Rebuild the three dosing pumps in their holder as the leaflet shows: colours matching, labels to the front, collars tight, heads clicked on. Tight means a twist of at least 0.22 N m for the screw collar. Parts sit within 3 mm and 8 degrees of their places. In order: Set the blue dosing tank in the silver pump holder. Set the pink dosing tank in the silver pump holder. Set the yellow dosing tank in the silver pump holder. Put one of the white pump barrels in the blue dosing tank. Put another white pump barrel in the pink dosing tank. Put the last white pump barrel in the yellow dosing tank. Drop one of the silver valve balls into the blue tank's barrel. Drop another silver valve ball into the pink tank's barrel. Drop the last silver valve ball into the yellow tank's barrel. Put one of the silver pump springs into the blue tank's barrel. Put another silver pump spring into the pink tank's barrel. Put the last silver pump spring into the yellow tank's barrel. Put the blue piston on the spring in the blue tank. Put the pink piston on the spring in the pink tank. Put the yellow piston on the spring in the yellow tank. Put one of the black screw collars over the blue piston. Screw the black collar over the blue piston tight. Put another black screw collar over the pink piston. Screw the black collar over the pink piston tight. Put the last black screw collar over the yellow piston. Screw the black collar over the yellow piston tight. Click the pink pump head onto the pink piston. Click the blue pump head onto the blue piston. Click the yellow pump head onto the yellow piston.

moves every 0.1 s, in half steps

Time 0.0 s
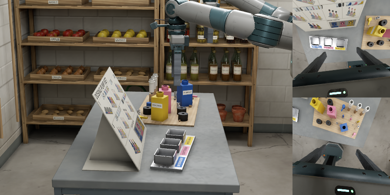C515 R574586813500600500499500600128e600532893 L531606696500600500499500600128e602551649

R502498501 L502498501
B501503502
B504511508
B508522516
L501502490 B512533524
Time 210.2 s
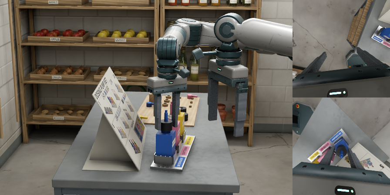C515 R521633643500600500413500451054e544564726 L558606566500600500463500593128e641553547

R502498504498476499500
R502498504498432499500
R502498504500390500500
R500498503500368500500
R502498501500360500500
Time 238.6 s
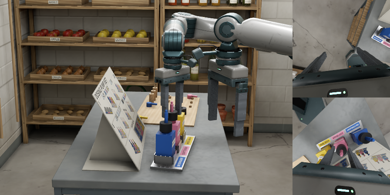C515 R527631669500600500430500428054e541561754 L558606566500600500463500593128e641552547

R502498501500362500500
R502498501500358500500
R502498501500358500500
R502498501500358500500e500506497
R502498501498358499500
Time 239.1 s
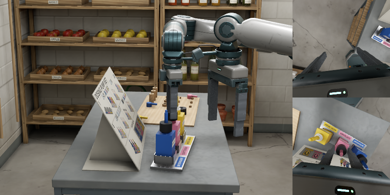C515 R527631669500600501514501401054e541564753 L558606566500600500463500593128e641552547

R502498501498358499500
R502498504500358500500
R502498504500358500500
R503498503500358500500
R502498501500358500500
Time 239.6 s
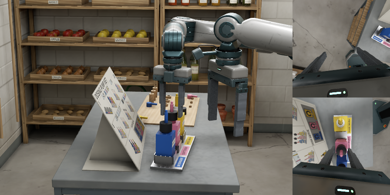C515 R527631669500600500596500472054e541565753 L558606566500600500463500593128e641552547

R502498501500358500500
R502500501500358500500e500504497
R502500501498358499500
R502498501498358499500
R500498503500358500500
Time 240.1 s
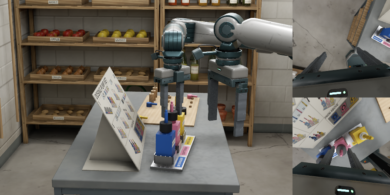C515 R527631669500600500573500568054e541567754 L558606566500600500463500593128e641552547

R502498504500358500500
R502498501500358500500
R502498501500358500500
R502498501500358500500
R503500503500358500500
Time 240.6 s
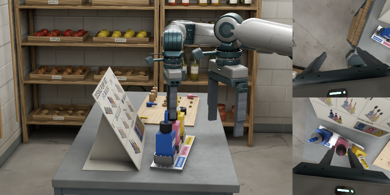C515 R527631669500600500489500599054e541569753 L558606566500600500463500593128e641552547

R503498503500366500500e499502494
R503498503500404500500
R502498501500448500500
hold
hold
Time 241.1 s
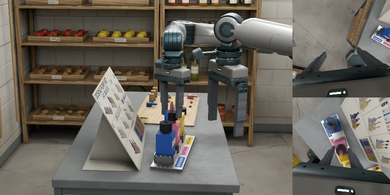C515 R527631669500600500425500566054e541569753 L558606566500600500463500593128e641552547

hold
R502498504500500500479
hold
hold
R502498501
hold
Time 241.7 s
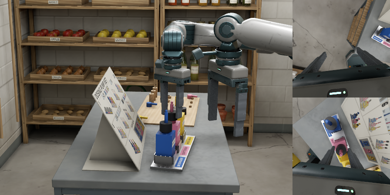C515 R527631669500600500425500566047e541569753 L558606566500600500463500593128e641552547

hold
hold
hold
R502498501499508502500
R502498501499546502500
R502498501500590500500
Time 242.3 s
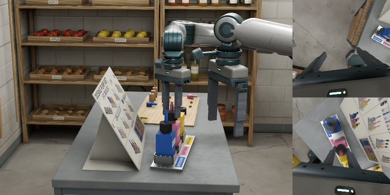C515 R527631669500600500430500571042e541569753 L558606566500600500463500593128e641552547

R502498501500624500500
R502498501500638500500
R502498504499640502500
R502498504499642502500e500494497
R502498504500642500500
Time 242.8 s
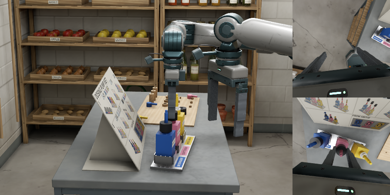C515 R527631669500600500517500598042e541568754 L558606566500600500463500593128e641552547

R500498503500642500500
R500498503502642501500
R500498503502642501500
R502498504502642501500e501490493
R502498504500642500500
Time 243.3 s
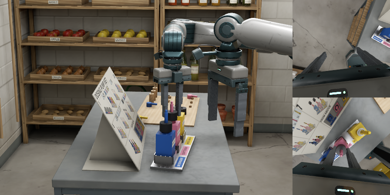C515 R527632669500600500594500535042e541567754 L558606566500600500463500593128e641552547

R502498504500642500500
R502498504500644500500
R503498503500644500500
R503498503503642500500
R503498503503642500500e501490490
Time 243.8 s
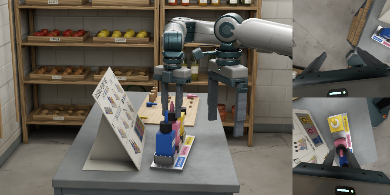C515 R527632669500600499584500445042e541566754 L558606566500600500463500593128e641552547

R502498501501642498500
R502498504500642500500
R502498504500642500500
R502498504502642501500
R502498504503642500500e501490490
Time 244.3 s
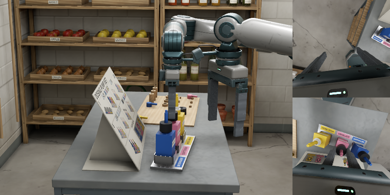C515 R527632669500600499486499401042e541564754 L558606566500600500463500593128e641552547

R502498501503642500500
R502498501503636500500
R502498504502598501500
R502498504
R502498504500518500500
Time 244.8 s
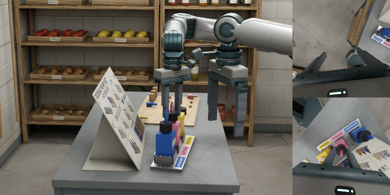C515 R527632669500600500418500443042e541562754 L558606566500600500463500593128e641552547

hold
hold
hold
R503498503501500498512
hold
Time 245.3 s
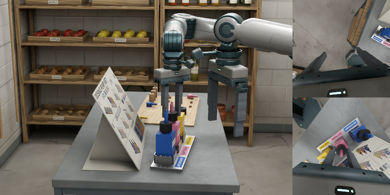C515 R527632669500600500417500445044e541562754 L558606566500600500463500593128e641552547

hold
hold
R502498501500476500500
R502498501500432500500
R502498501499390502500e499504494
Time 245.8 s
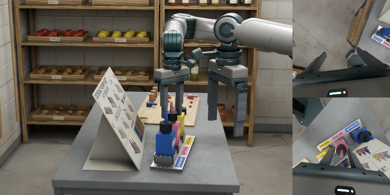C515 R527632669501600500425501434054e541562753 L558606566500600500463500593128e641552547

R502498501499368502500
R502498504499360502500
R502498504500358500500
R500498503500358500500
R502500501500358500500
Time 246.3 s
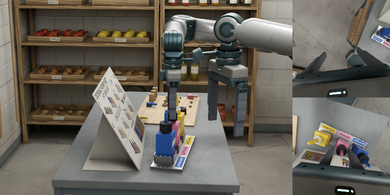C515 R527632669500600500514500401054e541564753 L558606566500600500463500593128e641552547

R502498501500358500500
R502498501500358500500
R502498501500358500500
R503498503500358500500e500504497
R503498503500358500500
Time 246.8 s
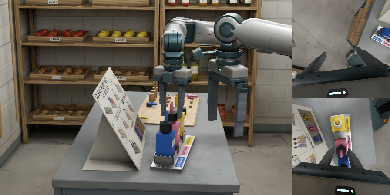C515 R527632669500600500592500462054e541566753 L558606566500600500463500593128e641552547

R502498501498358499500
R502498501498358499500
R500500503500358500500
R500498503500358500500
R502498504500358500500
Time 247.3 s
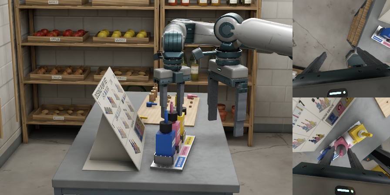C515 R527632669500600500586500552054e541567754 L558606566500600500463500593128e641552547

R502498501500358500500
R502498501500358500500e499504494
R502498501500358500500
R503498503500358500500
R503498503500358500500
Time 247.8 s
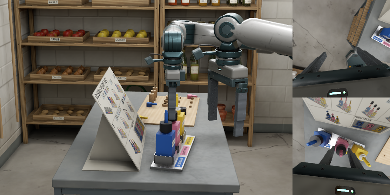C515 R527632669500600500489500599054e541568754 L558606566500600500463500593128e641552547

R503500503500358500500
R502500501500382500500
R502498501500426500500
hold
hold
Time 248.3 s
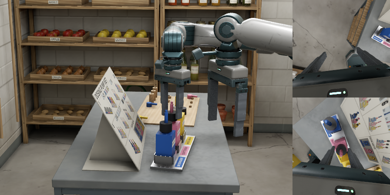C515 R527632669500600500425500567054e541570753 L558606566500600500463500593128e641552547

hold
hold
R500498503500500500479
hold
hold
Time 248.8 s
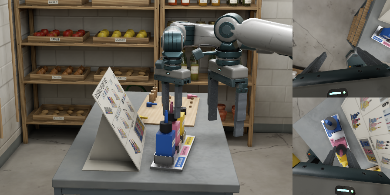C515 R527632669500600500425500566041e541570753 L558606566500600500463500593128e641552547

hold
R502498501500526500500
R502498501500570500500
R503500503500610500500e499492494
R503500503500632500500
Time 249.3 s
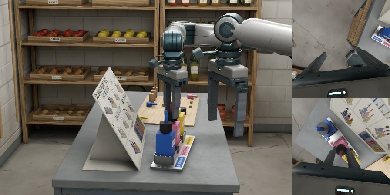C515 R527632669501600500449500586041e541569753 L558606566500600500463500593128e641552547

R502500504500640500500
R500500503500642500500
R500500503502642501500
R500500503502642501500
R502500504502642501500
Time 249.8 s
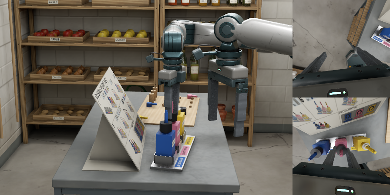C515 R527632669500600500556500583041e541568753 L558606566500600500463500593128e641552547

R502500504500642500500e501490496
R502500504500642500500
R502500504500642500500
R502500504503642500500
R502500504501642498500
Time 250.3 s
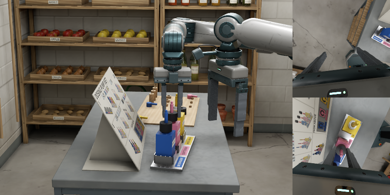C515 R527632669500600500600500495041e541566754 L558606566500600500463500593128e641552547

R502500504501642498500
R502500504500642500500
R502500504502642501500
R502500504502642501500
R503500503501644498500e501488493
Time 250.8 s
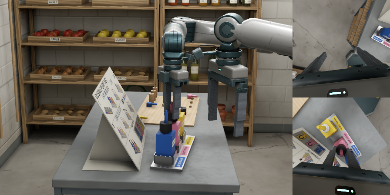C515 R527632669500600500555500417041e541565754 L558606566500600500463500593128e641552547

R503500503501644498500
R503500503500642500500
R503500503500642500500
R502500501500642500500
R502500501500642500500
